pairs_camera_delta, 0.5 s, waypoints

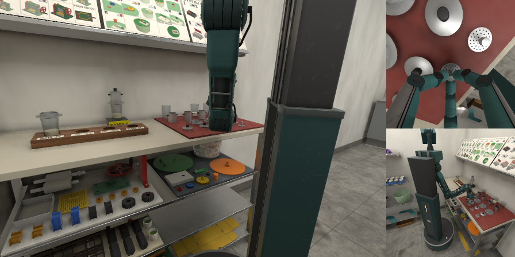R 113 -27 967, -3 96 27, 53 24 -81, 9, tips 0 -13 153, 11 7 153, -10 6 153. Base. Camera 266, 3 -96 -26

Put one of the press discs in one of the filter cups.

position x=-19 y=-42 z=-1 rotation rx=-0.2 ry=-0.3 rz=-0.1 grip=-9 thumb thumb_x=+0 thumb_y=+10 thumb_z=-6 index index_x=-14 index_y=-8 index_z=-9 middle middle_x=+14 middle_y=-8 middle_z=-9 | base forward=+0 left=+0 turn_left=+0.0
